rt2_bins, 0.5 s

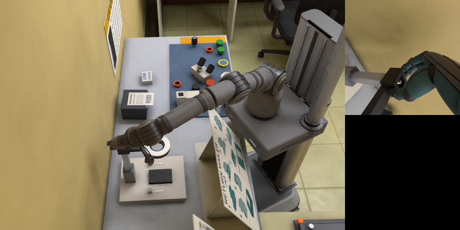R 656 -2 246, -20 -44 -88, 92 -40 -1, 34, tips 12 15 105, 17 61 105, 3 62 105. Base. Camera 792 703 1225, -27 -59 -76, -89 45 -3

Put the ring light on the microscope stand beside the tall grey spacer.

0 128 128 87 126 129 128 195 129 128 128 128 128 128 128 128 128 128 128 128
